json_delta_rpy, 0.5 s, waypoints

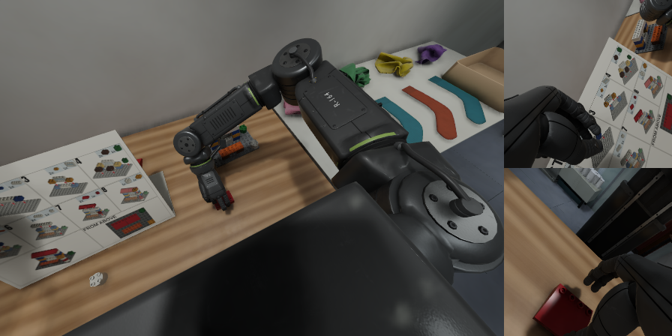R 332 -27 49, -1 0 -100, -100 -2 1, 60, tips 13 3 104, 20 76 105, 5 76 105, -9 34 55, -18 32 50. L 380 383 317, 0 0 -100, -83 56 0, 3, tips 13 -31 105, 20 -47 106, 5 -47 106, -8 -34 56, -18 -33 51. Base. Camera 113 -28 559, 45 -23 -86, -45 -90 0

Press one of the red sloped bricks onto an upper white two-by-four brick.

{"right": {"position": {"x": -0.2, "y": -0.3, "z": -37.9}, "rotation": {"roll": -0.3, "pitch": -0.4, "yaw": -0.5}, "grip": 0.75, "thumb": {"thumb_x": 0.1, "thumb_y": -0.2, "thumb_z": 0.0}, "index": {"index_x": 0.0, "index_y": 0.2, "index_z": 0.0}, "middle": {"middle_x": 0.0, "middle_y": 0.2, "middle_z": 0.0}, "ring": {"ring_x": 0.0, "ring_y": 0.0, "ring_z": 0.1}, "little": {"little_x": 0.4, "little_y": 0.0, "little_z": -0.6}}, "left": {"position": {"x": 0.0, "y": 0.1, "z": 0.0}, "thumb": {"thumb_x": 0.1, "thumb_y": 0.0, "thumb_z": 0.0}, "index": {"index_x": -0.3, "index_y": 0.6, "index_z": 0.0}, "middle": {"middle_x": 0.0, "middle_y": -0.2, "middle_z": 0.1}, "ring": {"ring_x": 0.0, "ring_y": 0.7, "ring_z": -0.1}, "little": {"little_x": 0.1, "little_y": 0.0, "little_z": 0.1}}, "base": {"forward": 0.0, "left": 0.2, "turn_left": 0.0}}
